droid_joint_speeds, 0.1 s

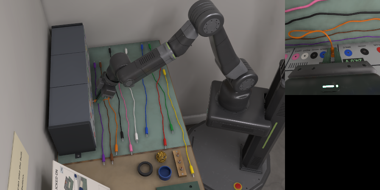R joints -30 39 78 -7 35 13, 656 256 54, 46 19 -87, -38 93 0, 10. Torso joints 358. Base. Camera 263 1071 1130, 15 -63 -77, -97 -22 -1

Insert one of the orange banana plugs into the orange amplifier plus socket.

[0.03, 0.23, -0.38, 0.05, 0.14, -0.08, 1.00, 0.000, 0.000, 0.000, 0.00]
